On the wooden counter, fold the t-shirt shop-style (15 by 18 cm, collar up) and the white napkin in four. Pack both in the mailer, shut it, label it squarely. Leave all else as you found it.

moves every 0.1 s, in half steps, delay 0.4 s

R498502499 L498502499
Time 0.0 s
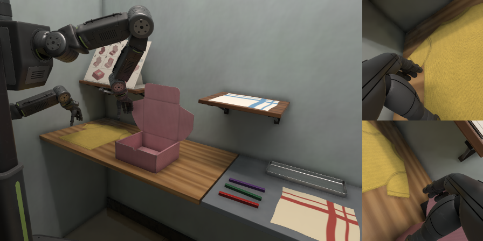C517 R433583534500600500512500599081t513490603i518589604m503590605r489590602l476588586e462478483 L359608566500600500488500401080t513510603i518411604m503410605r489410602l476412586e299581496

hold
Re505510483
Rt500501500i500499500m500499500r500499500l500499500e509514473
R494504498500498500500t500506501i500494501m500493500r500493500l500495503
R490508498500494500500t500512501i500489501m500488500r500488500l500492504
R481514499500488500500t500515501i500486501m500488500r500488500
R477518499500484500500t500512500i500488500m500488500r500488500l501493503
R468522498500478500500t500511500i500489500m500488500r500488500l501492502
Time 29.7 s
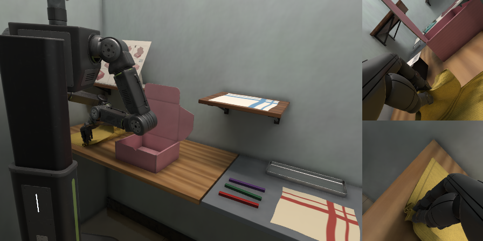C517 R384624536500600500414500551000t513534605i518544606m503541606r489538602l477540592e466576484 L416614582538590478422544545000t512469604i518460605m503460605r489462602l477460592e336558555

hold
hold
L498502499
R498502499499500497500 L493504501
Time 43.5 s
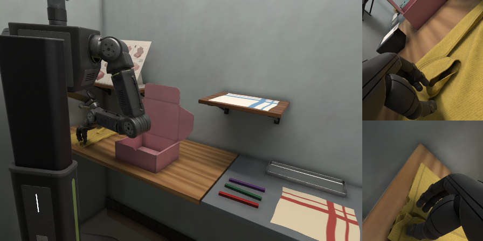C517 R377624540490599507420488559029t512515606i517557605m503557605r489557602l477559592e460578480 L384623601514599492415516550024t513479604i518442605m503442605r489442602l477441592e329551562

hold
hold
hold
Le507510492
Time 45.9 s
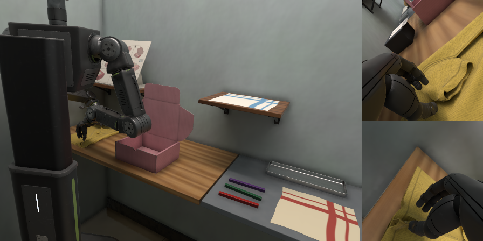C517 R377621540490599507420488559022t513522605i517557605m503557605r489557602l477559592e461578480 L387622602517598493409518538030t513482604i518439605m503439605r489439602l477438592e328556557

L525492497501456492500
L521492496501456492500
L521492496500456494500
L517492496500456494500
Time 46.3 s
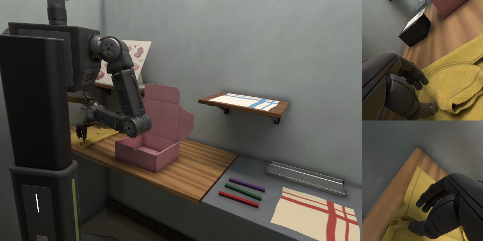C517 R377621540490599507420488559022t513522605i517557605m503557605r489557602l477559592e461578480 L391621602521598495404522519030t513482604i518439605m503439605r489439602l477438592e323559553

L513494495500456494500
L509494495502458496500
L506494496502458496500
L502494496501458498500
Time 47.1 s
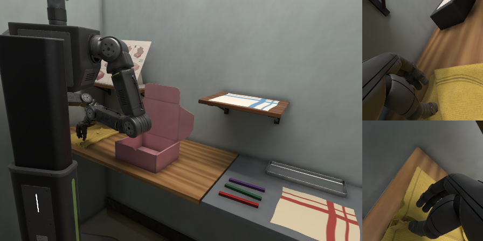C517 R377621540490599507420488559022t513522605i517557605m503557605r489557602l477559592e461578480 L396618601526596507407527474030t513482604i518439605m503439605r489439602l477438592e313566544

L487494490501450498500
L485496489501450498500
L480496490502450501500
L479498489502450501500
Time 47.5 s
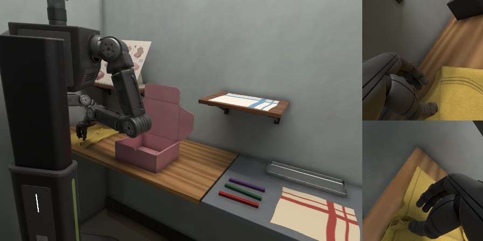C517 R377621540490599507420488559022t513522605i517557605m503557605r489557602l477559592e461578480 L396617601524596513416527453030t513482604i518439605m503439605r489439602l477438592e311569538

L477498488501452503500e540530423
L475498488499456502500e534524434
L473498487499460502500e525516443
L474500485500466500500e517512453
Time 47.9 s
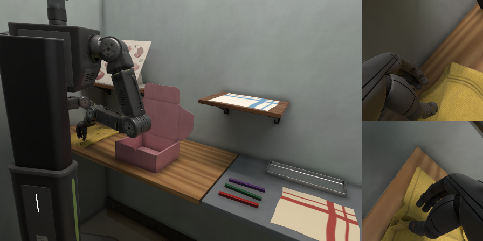C517 R377621540490599507420488559022t513522605i517557605m503557605r489557602l477559592e461578480 L393616600520596519431528433030t513482604i518439605m503439605r489439602l477438592e314576526

L474500485500470500500e507508462
L475502483500476500500e500506468
L471502482499482502500e493504469
L466502477499486502500e487502469
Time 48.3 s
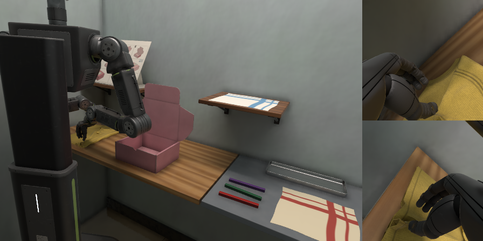C517 R377621540490599507420488559022t513522605i517557605m503557605r489557602l477559592e461578480 L389616598515596523448527419030t513482604i518439605m503439605r489439602l477438592e319580515

L460502471497488503500e480500464
L452502463494490504500e482500454
L445502456491490505500
L438502451490490504500
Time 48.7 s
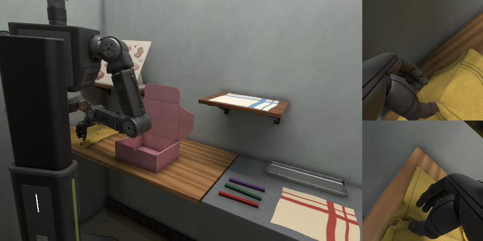C517 R377621540490599507420488559022t513522605i517557605m503557605r489557602l477559592e461578480 L385616595512596524459527413030t513482604i518439605m503439605r489439602l477438592e320581509

L433502447487492505500
L430502443485492505500
L429502441484492507500
L427502440484492507500
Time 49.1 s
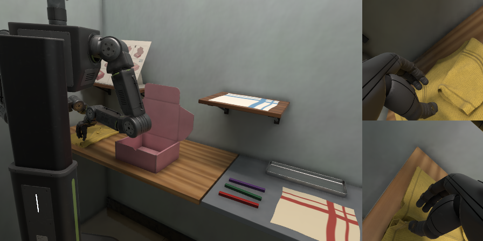C517 R377621540490599507420488559022t513522605i517557605m503557605r489557602l477559592e461578480 L377616590509597522464524410030t513482604i518439605m503439605r489439602l477438592e317581503

L429502441482494506500
L430502443482494506500
L436502446484496507500
L441502450485496505500
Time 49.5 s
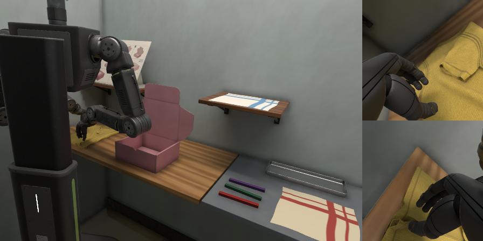C517 R377621540490599507420488559022t513522605i517557605m503557605r489557602l477559592e461578480 L366616581506599515467516407030t513482604i518439605m503439605r489439602l477438592e310579495

L449502455488496504500
L455502462490496504500
L466504471492498503500
L476504479495498502500
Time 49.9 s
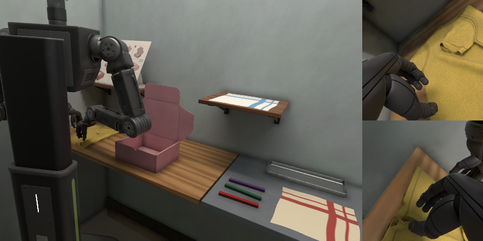C517 R377621540490599507420488559022t513522605i517557605m503557605r489557602l477559592e461578480 L356616572502600507470507405030t513482604i518439605m503439605r489439602l477438592e302576489

hold
L494502493497500501500
hold
hold
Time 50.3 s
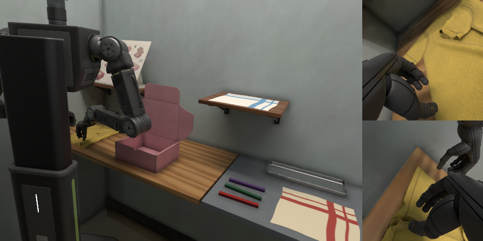C517 R377621540490599507420488559022t513522605i517557605m503557605r489557602l477559592e461578480 L349616566501600501471502404030t513482604i518439605m503439605r489439602l477438592e296572485

hold
hold
R502502501 L502502501 B500501500
R506502502 L506502502 B499503499
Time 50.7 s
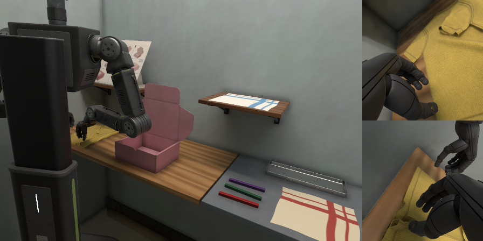C517 R377621540490599507420488559022t513522605i517557605m503557605r489557602l477559592e461578480 L348616565500600500471500404030t513482604i518439605m503439605r489439602l477438592e295571484

R512502503 L512502503 B498506498
R516500504 L516502504500498500500 B496508498
R522500505 L520502504 B496510498
R527502507500498500500 L526502506 B495512497
R531502508 L530502506500498500500 B495514497
R534502512 L531502508 B494515497
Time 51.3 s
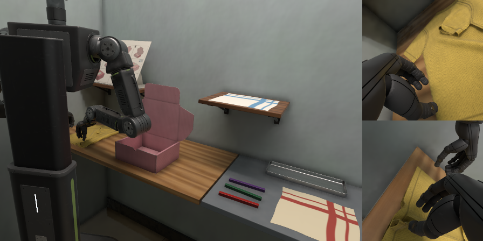C517 R377621540490599507420488559022t513522605i517557605m503557605r489557602l477559592e460578480 L348616565500600500471500404030t513482604i518439605m503439605r489439602l477438592e294572484

R534502512500498500500 L534502507 B494515496
R537502511 L534502507500498500500 B494515496
R537502511500498500500 L536500508 B495515496
R535502510 L533502509 B495514497
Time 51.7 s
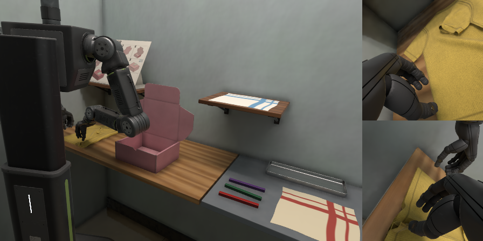C517 R376621539490599507420488559022t513522605i517557605m503557605r489557602l477559592e459576478 L347616565500600500471500404030t513482604i518439605m503439605r489439602l477438592e293574484

R532502511500498500500 L531502508500498500500 B495513497
R531502508 L529502508 B495512497
R527502507500498500500 L526500504 B496510497
R522502505 L522502505 B497508498
